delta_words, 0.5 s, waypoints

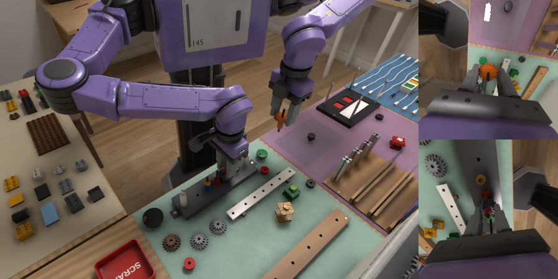R 46 544 434, 0 100 0, -61 0 80, 28. L 196 440 530, 0 100 0, 60 0 -80, 42. Base. Camera 1404, 0 71 71, 100 0 0

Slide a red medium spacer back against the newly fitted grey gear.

R up 17 close 1 L right 0 close 10 B500500500
